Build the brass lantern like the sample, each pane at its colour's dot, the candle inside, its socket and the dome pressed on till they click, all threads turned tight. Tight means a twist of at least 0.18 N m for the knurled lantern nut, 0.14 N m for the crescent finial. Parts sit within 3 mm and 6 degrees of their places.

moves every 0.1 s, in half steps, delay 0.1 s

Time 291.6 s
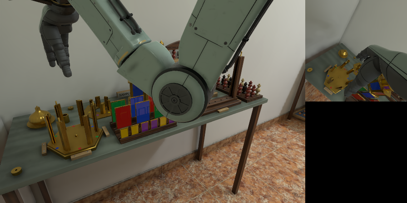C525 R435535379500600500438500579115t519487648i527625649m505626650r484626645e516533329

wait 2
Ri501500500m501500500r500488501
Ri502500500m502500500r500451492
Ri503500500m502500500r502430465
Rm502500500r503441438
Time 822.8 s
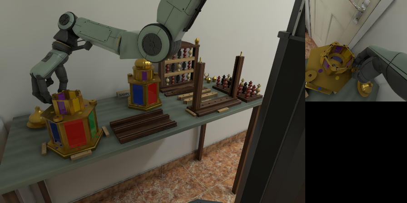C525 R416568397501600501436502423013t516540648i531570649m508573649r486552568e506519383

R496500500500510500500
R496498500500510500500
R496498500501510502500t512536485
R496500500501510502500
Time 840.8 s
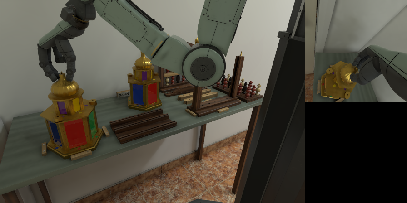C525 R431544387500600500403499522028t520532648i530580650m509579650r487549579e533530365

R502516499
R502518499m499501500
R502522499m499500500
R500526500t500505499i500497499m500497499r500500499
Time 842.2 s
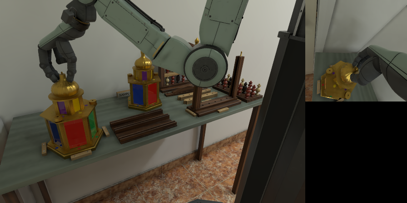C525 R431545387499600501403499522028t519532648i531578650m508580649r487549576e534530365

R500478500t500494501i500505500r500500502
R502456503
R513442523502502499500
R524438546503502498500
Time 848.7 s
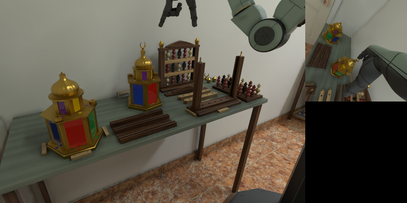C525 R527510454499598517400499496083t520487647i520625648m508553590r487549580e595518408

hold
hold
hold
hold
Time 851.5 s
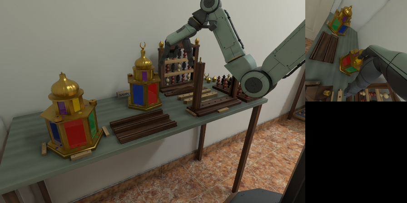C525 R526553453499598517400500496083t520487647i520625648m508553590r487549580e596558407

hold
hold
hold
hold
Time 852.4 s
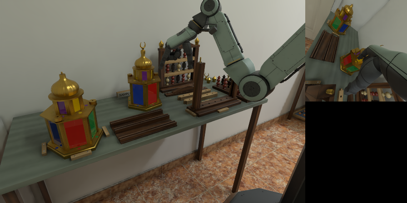C525 R527555453499598518400500496076t520493648i520623649m508553590r487549580e597562408

R580522536504502499500t500511500i500490500
R592526546504502501500t500511500i500490500
R601528552504502499500t500511500i500490500
R602528558504502499500t500511500i500490500
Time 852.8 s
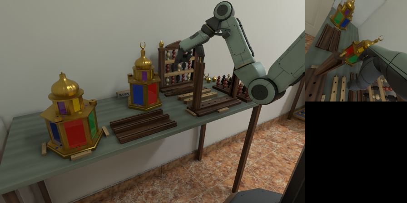C525 R544559461499598520400499497055t520507648i520610650m508553590r487549580e607566407

R599528563506502499500t500511500i500490500
R596530570506502497500t500510500i500489500
R593528576506502497500t500508500i500489500
R588526581t500501500i500490500
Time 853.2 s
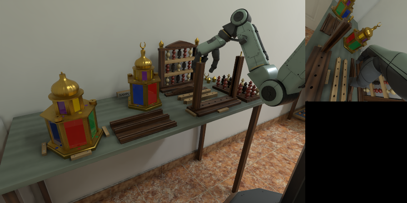C525 R566566475499597523400499498035t519520649i519597650m508553590r487549580e618567408

R581524587504502499500t500501500i500495500
R574524594506504499500
R569522597508504499500t501514498i502487498m500500498r500500498
R560520603t500501500i500498500m501500500r500499500
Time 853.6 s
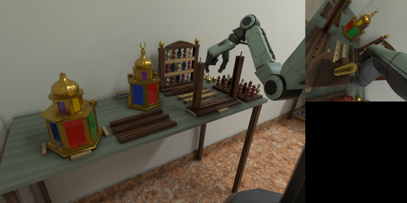C525 R585571495499597526400499500028t519523649i520589650m508552590r487549580e625565416

R549518609506502499500t500504500i500496500m501500500r500499500
R535518613508502499500t500495501i499505501m500500501r500500501
R521516614508504499500
R508514608t500497500
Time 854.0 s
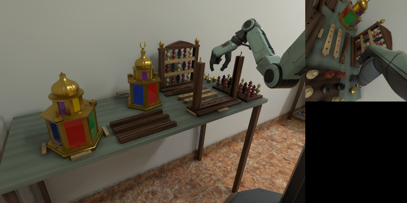C525 R596576519500596530400499501021t520528648i520584650m509552589r487548579e629557429

R496512600506502499500
R489512594506502499500
R479516583506502499500
R474520570506502499500
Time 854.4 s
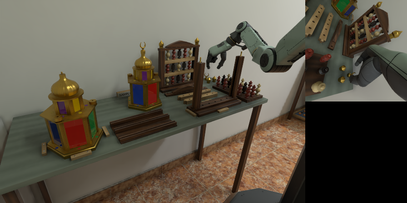C525 R597579541501595532400500503025t520525648i520586650m508552590r487548580e629545444

R477524549
R481522528
R488512510
hold
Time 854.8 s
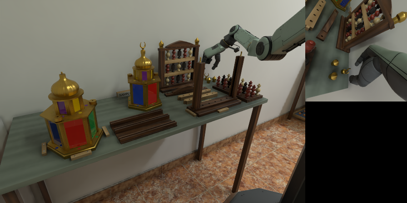C525 R593584553502594533400500504025t520525648i520586650m508552590r487548580e627535452

R498500498
hold
hold
R498502500
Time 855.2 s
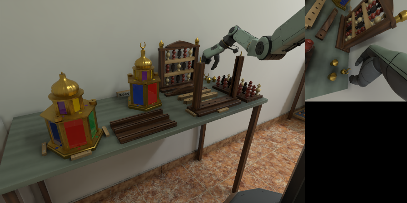C525 R593585553502594534400500504025t520525648i520586650m508552590r487548580e627536452

R498514502
R496526503
R496540501
R498550500
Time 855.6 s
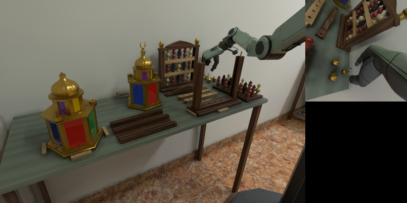C525 R592588554502594534400500504025t520525648i520586650m508552590r487548580e627535452

R498550500
R500542500
R500532500
R500524500
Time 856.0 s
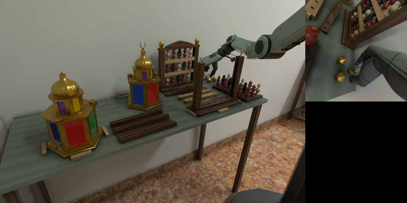C525 R592599554501594534400500504025t520525648i520586650m508552590r487548580e627534453

R500512500
hold
hold
Rt500502500i500498500
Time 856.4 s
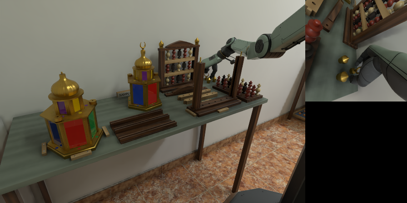C525 R592601554501594535400500504025t520525648i520586650m508552588r487548580e626534453

Rt500505500i500495500
hold
Rt500504500i500495500
Rt500503500i501495500
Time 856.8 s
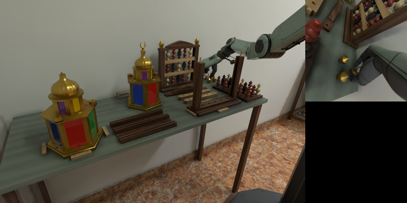C525 R592601554501594535400500504018t520530648i520582650m508552588r487548580e626534453

Rt500503500i501495500
Rt499503500i500495500
Rt500504500i500495500
Rt500504500i500495500
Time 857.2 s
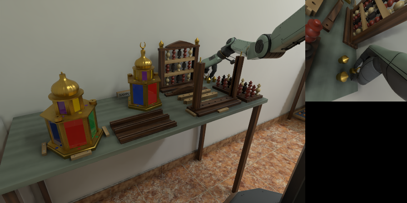C525 R592601554501594535400500504012t519533648i521576650m508552588r487548580e626534453

Rt500504500i501495500
Rt500499500i501495500
Rt500501500i500498500
Rt500505499i500495498m500500501r500500499
Rt501509498i501492497m500500497r500500496
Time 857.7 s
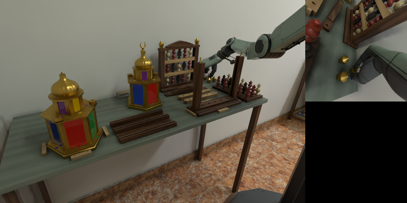C525 R592601554501594535400500504008t520535649i521572651m508552588r487548580e626534453

Rt501511497i502490496m500500496
Ri501491497r500500496
Ri501490497m500500496r500500497
Rm500500496r500500497
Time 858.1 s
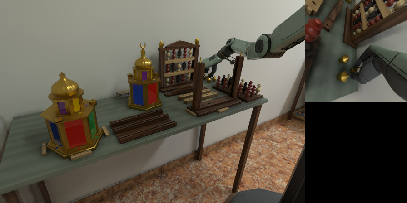C525 R592601554501594535400500504006t519537648i521571650m508552584r487548575e626534453

Rm500500496r500501497
R500502498
R502484498m500500496r500501497
R505462493
